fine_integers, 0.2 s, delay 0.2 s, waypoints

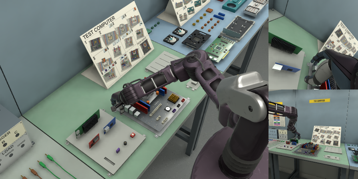R 576 -246 94, 0 0 -100, 92 -38 0, 41, tips 13 13 105, 20 67 106, 6 66 105, -8 33 55, -18 33 50. Base. Camera 43 357 1043, 41 -56 -72, -80 -60 0
57551,-24566,9408,-26115,-17452,24,4066,1296,1329,10462,1962,6667,10554,551,6644,10530,-797,3348,5514,-1774,3270,4961,0,0,0

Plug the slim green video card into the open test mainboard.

64079,-15455,10700,-22934,-21424,-18,3073,1195,1661,10451,1963,6265,10554,548,6133,10543,-806,3344,5442,-1751,3273,4981,16,-39,-2
